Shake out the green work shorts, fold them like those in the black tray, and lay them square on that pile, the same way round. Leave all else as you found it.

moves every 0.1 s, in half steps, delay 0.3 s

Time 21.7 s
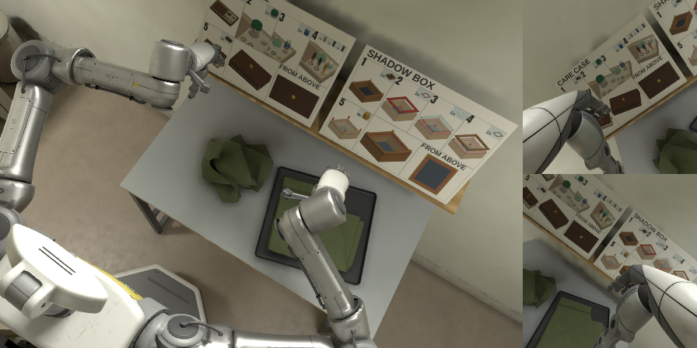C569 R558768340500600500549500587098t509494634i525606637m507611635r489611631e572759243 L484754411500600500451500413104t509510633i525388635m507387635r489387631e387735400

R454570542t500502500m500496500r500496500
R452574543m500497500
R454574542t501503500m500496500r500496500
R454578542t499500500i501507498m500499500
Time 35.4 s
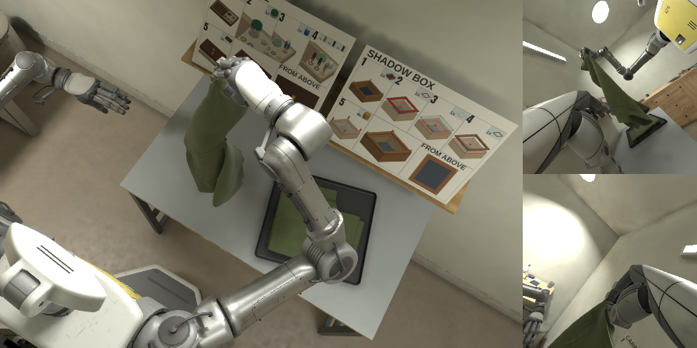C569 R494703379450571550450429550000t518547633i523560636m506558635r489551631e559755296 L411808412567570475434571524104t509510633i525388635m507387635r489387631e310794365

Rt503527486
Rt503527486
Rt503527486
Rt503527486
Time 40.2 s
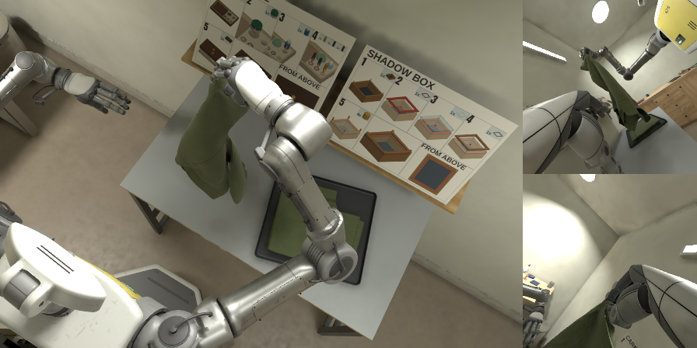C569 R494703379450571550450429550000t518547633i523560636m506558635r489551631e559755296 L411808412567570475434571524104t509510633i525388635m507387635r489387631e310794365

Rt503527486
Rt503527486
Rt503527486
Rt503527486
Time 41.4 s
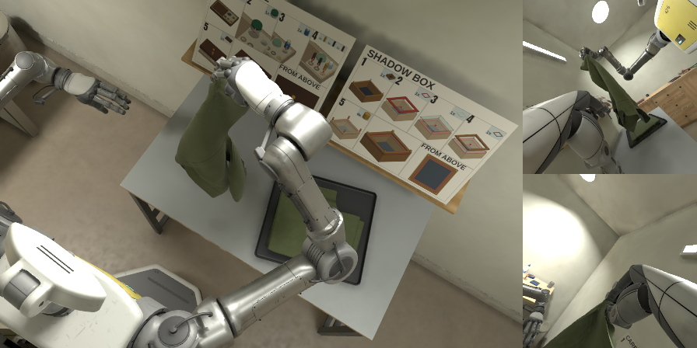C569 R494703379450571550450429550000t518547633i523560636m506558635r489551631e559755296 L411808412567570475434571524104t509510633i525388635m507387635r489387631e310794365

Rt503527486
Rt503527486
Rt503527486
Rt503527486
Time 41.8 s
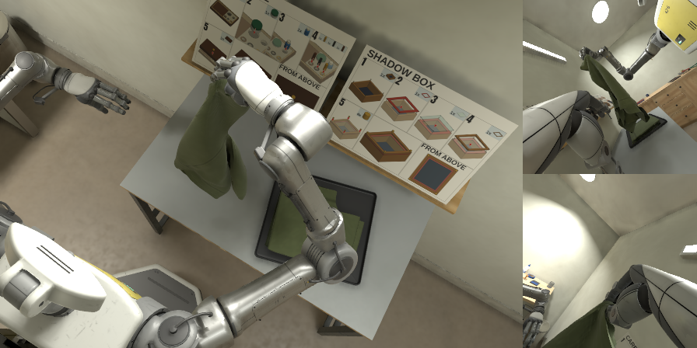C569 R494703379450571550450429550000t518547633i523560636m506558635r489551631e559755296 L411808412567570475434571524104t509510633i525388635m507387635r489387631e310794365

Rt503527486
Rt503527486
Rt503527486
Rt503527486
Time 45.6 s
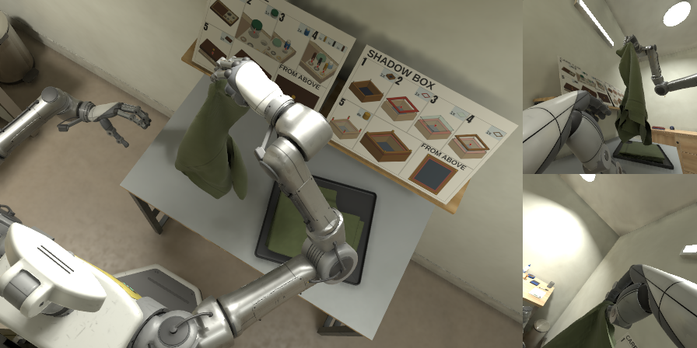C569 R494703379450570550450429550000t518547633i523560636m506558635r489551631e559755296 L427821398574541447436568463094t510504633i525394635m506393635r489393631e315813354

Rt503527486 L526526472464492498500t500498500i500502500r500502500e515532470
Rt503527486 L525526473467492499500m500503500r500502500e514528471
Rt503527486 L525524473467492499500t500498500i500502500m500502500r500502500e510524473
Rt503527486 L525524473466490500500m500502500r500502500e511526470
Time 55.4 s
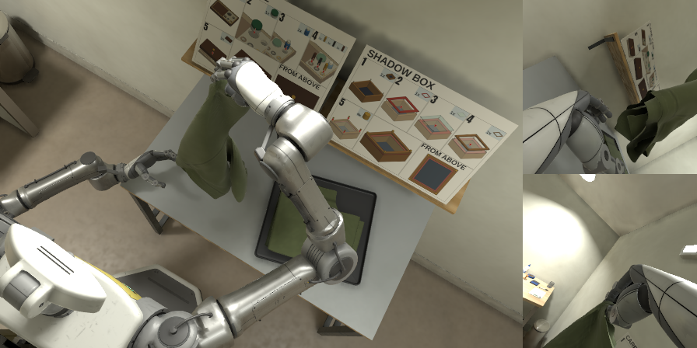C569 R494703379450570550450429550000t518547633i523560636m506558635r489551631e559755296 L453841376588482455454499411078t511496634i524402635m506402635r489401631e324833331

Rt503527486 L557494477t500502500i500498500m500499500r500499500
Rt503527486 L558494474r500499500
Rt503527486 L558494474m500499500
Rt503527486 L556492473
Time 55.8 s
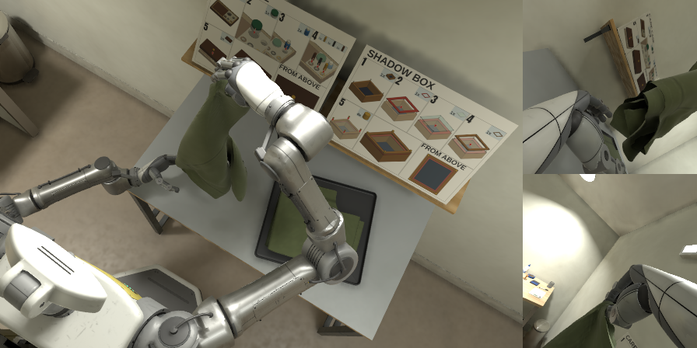C569 R494703378450570550450429550000t518547633i523560636m506558635r489551631e559755296 L465841372588482455454499411079t511497634i524401635m506401635r489400631e331835334

Rt503527486 L554492472
Rt503527486 L551490472t500499500i500501500
Rt503527486 L548490471
Rt503527486 L545488473
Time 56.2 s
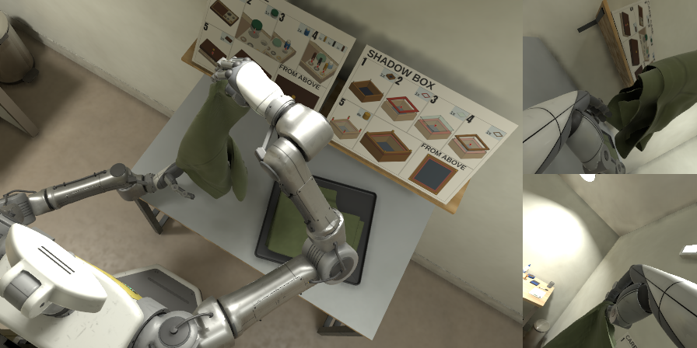C569 R494703378450570550450429550000t518547633i523560636m506558635r489551631e559755296 L477840367588482455454499411081t511498634i524400635m506400635r489400631e339837338

Rt503527486 L542488476
Rt503527486 L534490479
Rt503527486 L520494483
Rt503527486
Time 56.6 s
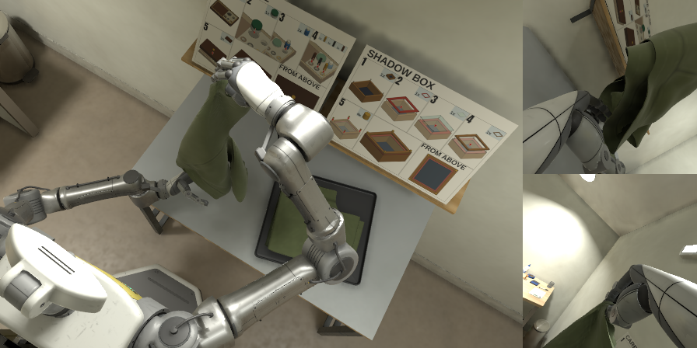C569 R494703378450570550450429550000t518547633i523560636m506558635r489551631e559755296 L488838362588482455454499411080t511497634i524401635m506400635r489400631e347838342

Rt503527486
Rt503527486
Rt503527486
Rt503527486
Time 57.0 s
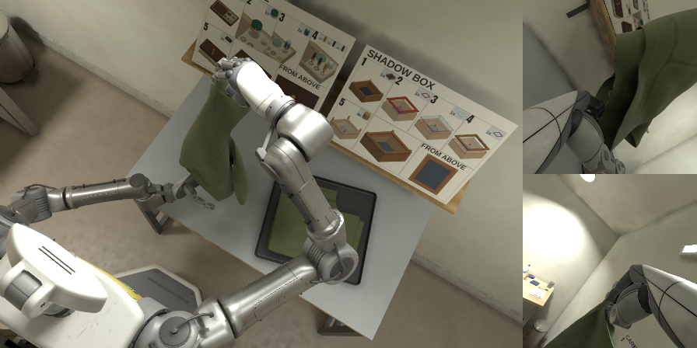C569 R495703378450570550450429550000t518547633i523560636m506558635r489551631e559755296 L492837359588483455455499411080t511497634i524401635m506400635r489400631e351838344

Rt503527486
Rt503527486 L497496500
Rt503527486
Rt503527486
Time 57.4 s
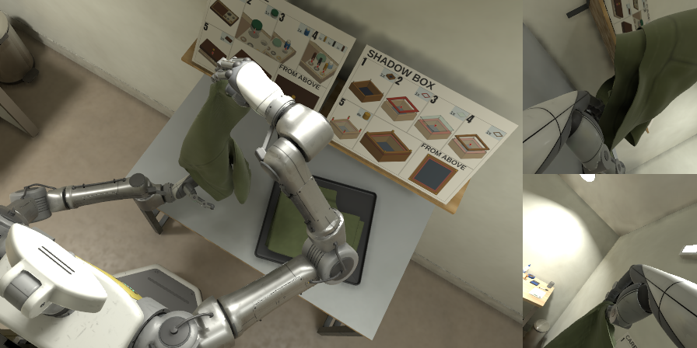C569 R495703378450570550450429550000t518547633i523560636m506558635r489551631e559755296 L492837359588483455454499411080t511497634i524401635m506400635r489400631e351838344

Rt503527486
Rt503527486
Rt503527486
Rt503527486
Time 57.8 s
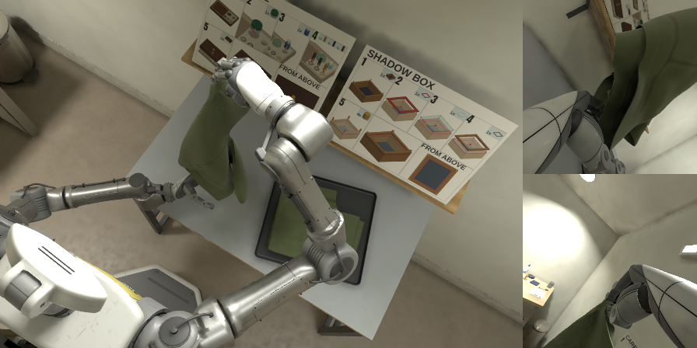C569 R494703378450570550450429550000t518547633i523560636m506558635r489551631e559755296 L492837359588483455454499411080t511497634i524401635m506400635r489400631e351838344

Rt503527486
Rt503527486
Rt503527486
Rt503527486
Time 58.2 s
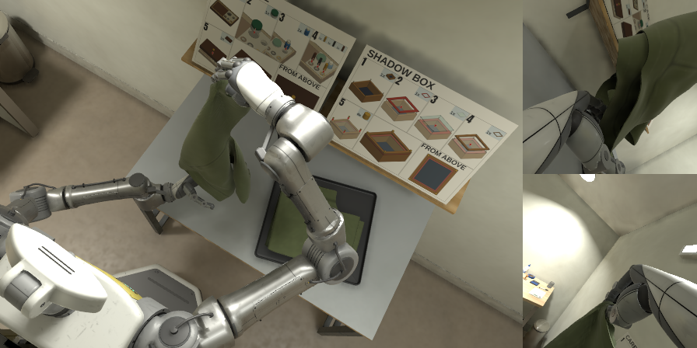C569 R495703378450570550450429550000t518547633i523560636m506558635r489551631e559755296 L492837359588483455454499411080t511497634i524401635m506400635r489400631e351838344

Rt503527486
Rt503527486
Rt503527486
Rt503527486
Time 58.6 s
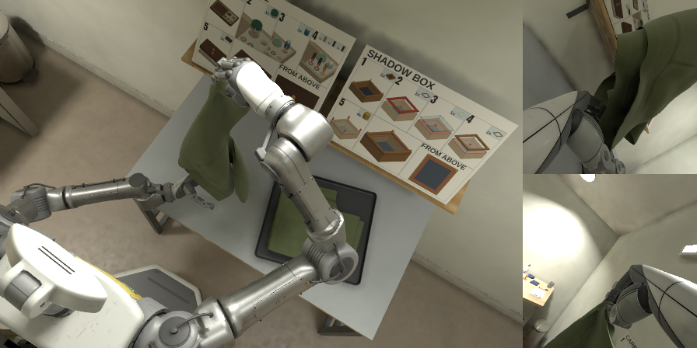C569 R495703378450570550450429550000t518547633i523560636m506558635r489551631e559755296 L492837359588483455455499411080t511497634i524401635m506400635r489400631e351838344

Rt503527486
Rt503527486
Rt503527486
Rt503527486
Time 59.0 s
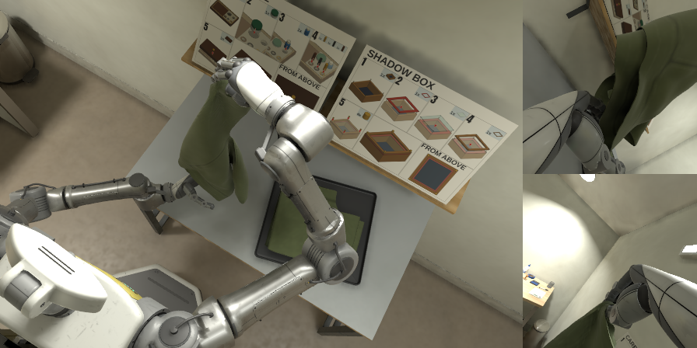C569 R495703378450570550450429550000t518547633i523560636m506558635r489551631e559755296 L492837359588483455454499411080t511497634i524401635m506400635r489400631e351838344

Rt503527486
Rt503527486
Rt503527486
Rt503527486
Rt503527486
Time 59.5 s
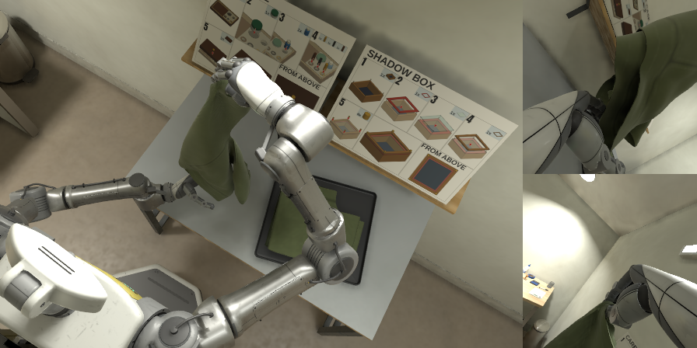C569 R495703378450570550450429550000t518547633i523560636m506558635r489551631e559755296 L492837359588483455455499411080t511497634i524401635m506400635r489400631e351838344

Rt503527486
Rt503527486
Rt503527486
Rt503527486
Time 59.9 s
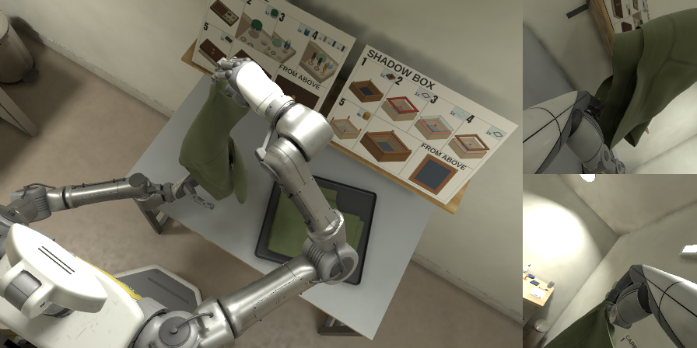C569 R495703378450570550450429550000t518547633i523560636m506558635r489551631e559755296 L492837359588483455454499411080t511497634i524401635m506400635r489400631e351838344

Rt503527486
Rt503527486
Rt503527486
Rt503527486
Rt503527486
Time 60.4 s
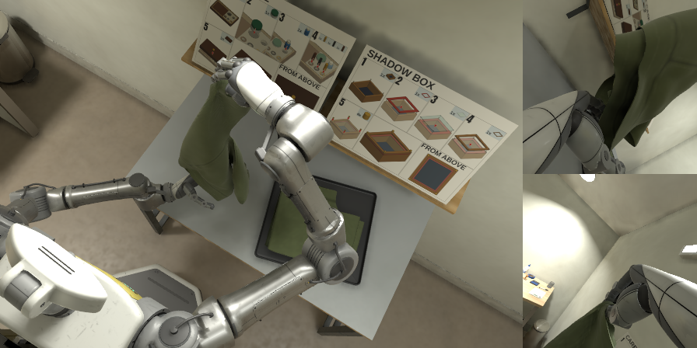C569 R495703378450570550450429550000t518547633i523560636m506558635r489551631e559755296 L492837359588483455454499411080t511497634i524401635m506400635r489400631e351838344

Rt503527486
Rt503527486 Lt500498500i500502500m500502500r500503500
Rt503527486 L500498497t500495500i500503500m500501500r500506500
Rt503527486 L503498498t501489501i500507501m500503500r500507500
Rt503527486 L505498497t501497500i500504500m500503500r500502500
Rt503527486 L504498495t500497500i500504500m500505500r500503500
Rt503527486 L504498495t500499500i500503500m500505500r500503500
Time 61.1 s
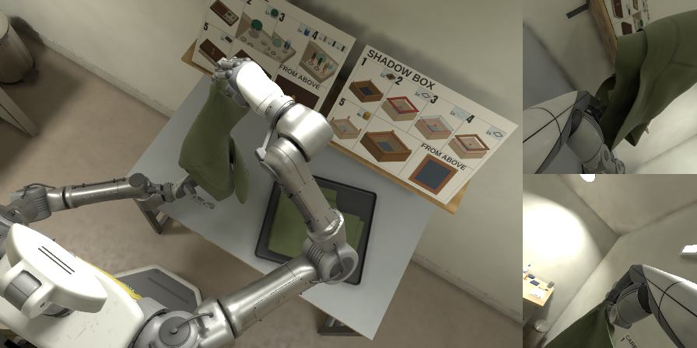C569 R494703378450570550450429550000t518547633i523560636m506558635r489551631e559755296 L492837359588483455455499411077t511496634i524402635m506402635r489402631e351838344

Rt503527486 L505498494t501496500i500504500m500505500r500505500
Rt503527486 L504498495m500505500
Rt503527486 L502498496t500496500i500503500m500501500r500505500
Rt503527486 L500498497t501488499i500507500m500503500r500505500
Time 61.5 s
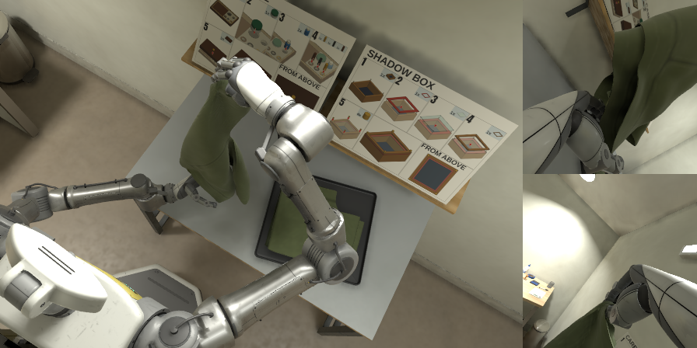C569 R495703378450570550450429550000t518547633i523560636m506558635r489551631e559755296 L493837359588483455455499411067t512490634i524408635m506406635r489407631e352838345

Rt503527486 Lt500499500i500501500m500501500r500501500
Rt503527486 L499498498t500503500m500502500r500498500
Rt503527486
Rt503527486
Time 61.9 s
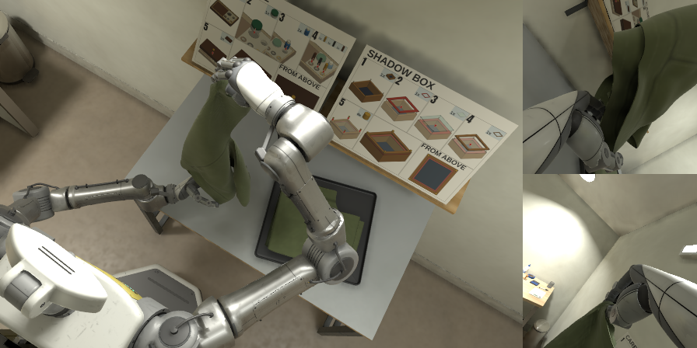C569 R495703378450570550450429550000t518547633i523560636m506558635r489551631e559755296 L494837358588483455455499411056t513484634i524413635m506410635r489413631e353838345

Rt503527486 Lt501497500i501503500m500502500r500503500
Rt503527486 Lt501492500i501507500m500506500r500507500
Rt503527486 Lt502489500i500510500m500509500r500510500
Rt503527486 Lt502489500i500511500m500511500r500511500
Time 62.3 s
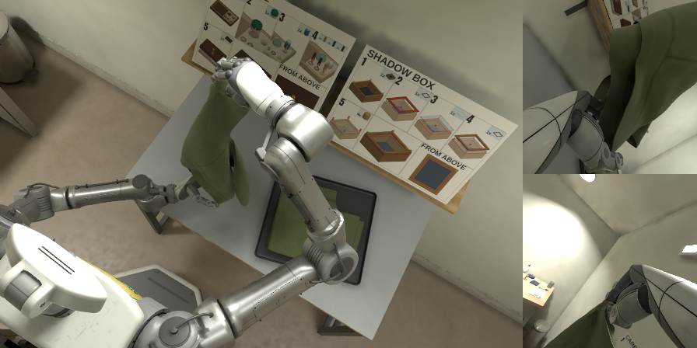C569 R495703378450570550450429550000t518547633i523560636m506558635r489551631e559755296 L494836358588483455455499411058t513486634i524412635m506412635r489411631e353838345

Rt503527486 Lt501496500i500505500m500505500r500505500
Rt503527486 Lt500498500i500504500m500505500r500505500
Rt503527486 Lt500498500i500502500m500503500
Rt503527486 Lt500493499i499505499m500503499r500505500
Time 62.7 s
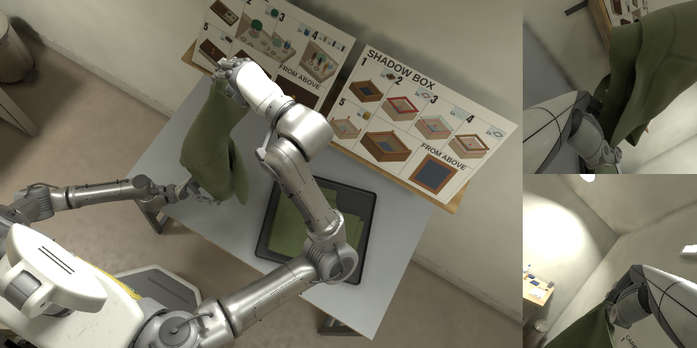C569 R495703378450570550450429550000t518547633i523560636m506558635r489551631e559755296 L494836358588483455454499411039t514476634i525422635m506421635r489421631e353838345

Rt503527486 Lt502481495i499512497m500506498r500505500
Rt503527486 Lt502476493i499515496m500507498r500505500
Rt503527486 Lt502476491i499515496m500508498r500504500
Rt503527486 Lt501483493i499511496m500507498r500504500
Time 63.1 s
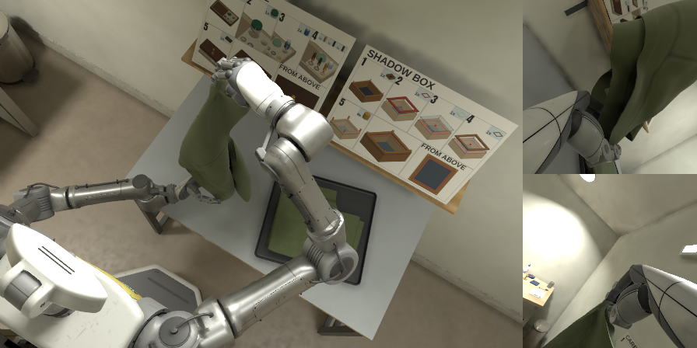C569 R495703378450570550450429550000t518547633i523560636m506558635r489551631e559755296 L494836358588483455455499411030t515473634i525427635m506426635r489426631e353838345

Rt503527486 Lt500487495i499510497m500506499r500504500
Rt503527486 Lt500487495m500505499r500504500
Rt503527486 Lt500486494i498512496m500505499r500504500
Rt503527486 Lt501484493i498514495m500505499r500504500
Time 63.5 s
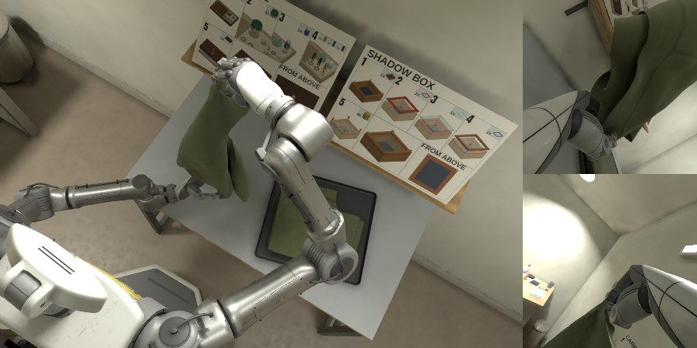C569 R495703378450570550450429550000t518547633i523560636m506558635r489551631e559755296 L494837358588483455455499411001t518453629i524438633m506434633r489432631e353838345

Rt503527486 Lt501484493
Rt503527486 Lt501483493i498515495m500505499r500503500
Rt503527486 Lt501483493i498516495m500505499
Rt503527486 Lt501482492m500506498r500502500
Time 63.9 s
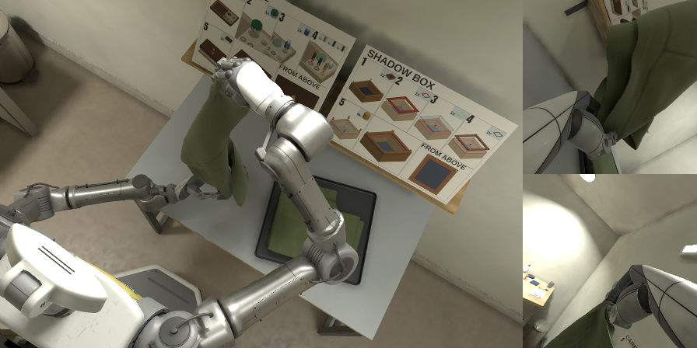C569 R495703378450570550450429550000t518547633i523560636m506558635r489551631e559755296 L494836358588483455455499411000t518452629i524438634m506438632r489437631e353838345

Rt503527486 Lt501481491i497517493m500507498r500503500
Rt503527486 Lt502480490i496517493
Rt503527486 Lt502479490r500503500
Rt503527486 Lt502479490m499507497
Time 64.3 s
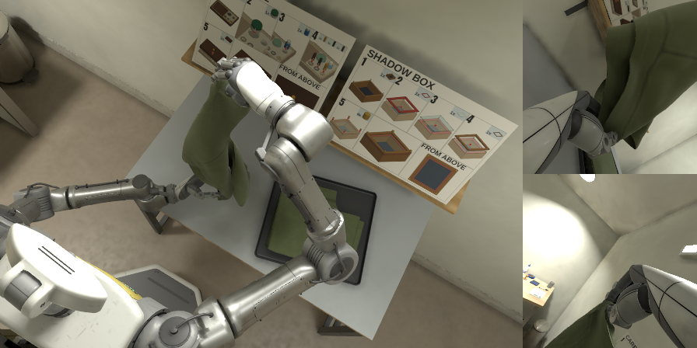C569 R495703378450570550450429550000t518547633i523560636m506558635r489551631e559755296 L494837358588483455455499411000t518453630i526439635m506439633r489440631e353838345

Rt503527486 Lt502479490i497518493
Rt503527486 Lt502479490
Rt503527486 Lt502478490m500507497
Rt503527486 Lt502477489m500507497r500501500
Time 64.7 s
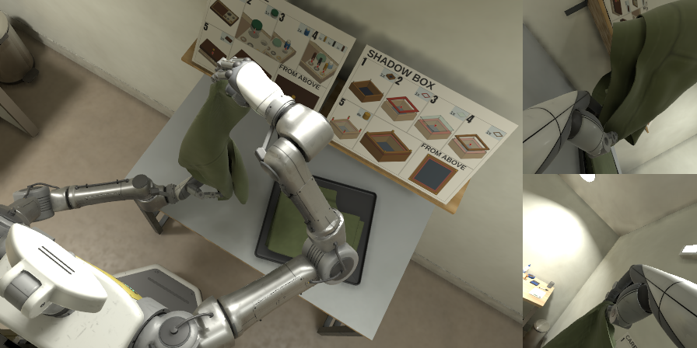C569 R495703378450570550450429550000t518547633i523560636m506558635r489551631e559755296 L494836358588483455455499411000t518453631i525440635m507440634r489443631e353838345

Rt503527486 Lt502477489m500508497
Rt503527486 Lt502477489i496519492
Rt503527486 Lt502477489
Rt503527486 Lt502476489r500501500
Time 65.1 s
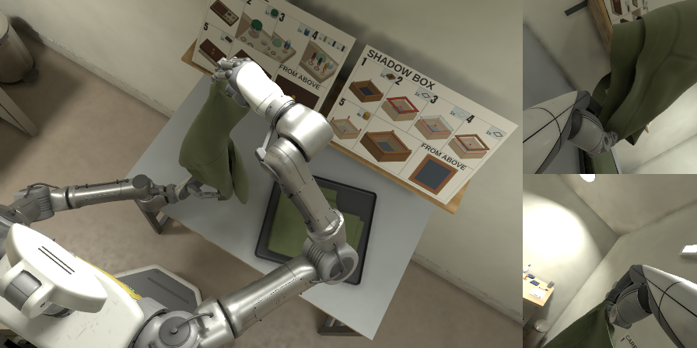C569 R495703378450570550450429550000t518547633i523560636m506558635r489551631e559755296 L494836358588483455455499411000t518453631i525440635m506440634r489444631e353838345

Rt503527486 Lt502476488
Rt503527486 Lt502476488i500520491m500508496
Rt503527486 Lt502476488
Rt503527486 Lt502476488
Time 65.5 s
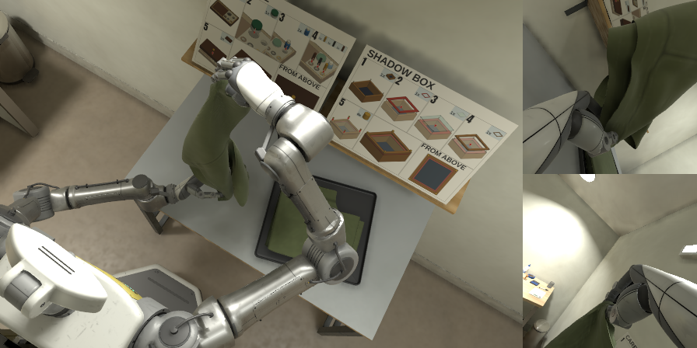C569 R495703378450570550450429550000t518547633i523560636m506558635r489551631e559755296 L494836358588483455455499411000t518453632i521440636m506441635r489445631e353838345

Rt503527486 Lt502476488
Rt503527486 Lt502476488
Rt503527486 Lt502476488
Rt503527486 Lt502476488
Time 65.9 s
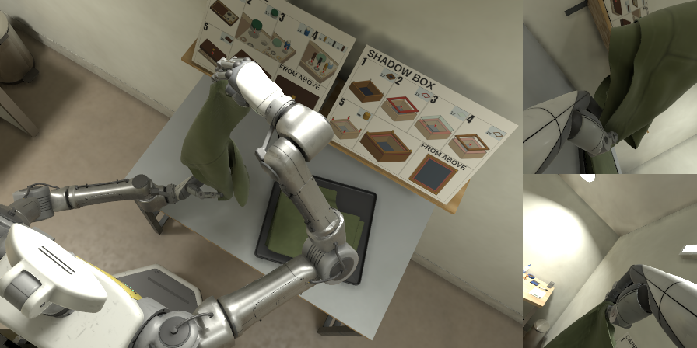C569 R495703378450570550450429550000t518547633i523560636m506558635r489551631e559755296 L494836358588483455454499411000t518453632i519440635m507441635r489446631e353838345

Rt503527486 Lt502476488
Rt503527486 Lt502476488
Rt503527486 Lt502476488
Rt503527486 Lt502476488
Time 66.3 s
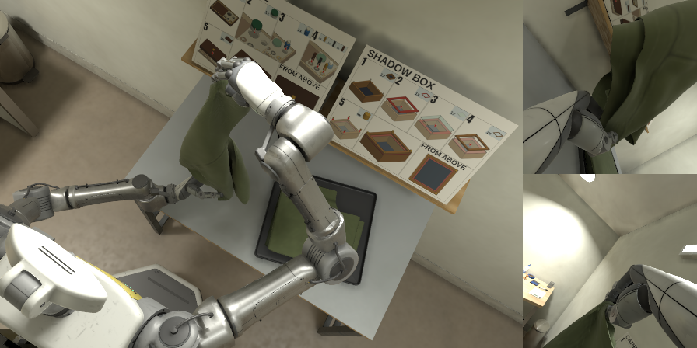C569 R495703378450570550450429550000t518547633i523560636m506558635r489551631e559755296 L494836358588483455454499411000t518453632i519440635m507441635r489446631e353838345

Rt503527486 Lt502476488
Rt503527486 Lt502476488
Rt503527486 Lt502476488
Rt503527486 Lt502476488
